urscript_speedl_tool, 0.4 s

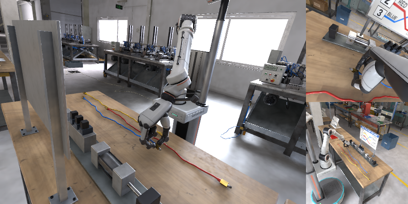R 54 402 563, 15 99 -7, -87 9 -49, 1, tips 24 49 154, 26 79 157, 9 63 90, -14 61 81, -31 59 74. Base. Camera 445, 4 35 94, 99 -11 0

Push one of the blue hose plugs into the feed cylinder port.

speedl(in_tool([-0.016, 0.039, -0.097, -0.17, 0.07, 0.82]), a=5)
rq_move(254)
set_thumb([0.000, 0.000, 0.000])
set_index([0.000, 0.000, 0.000])
set_middle([0.000, 0.003, -0.002])
set_ring([-0.002, 0.002, -0.004])
set_little([0.000, 0.000, 0.000])
set_base([0.000, 0.000, 0.000])
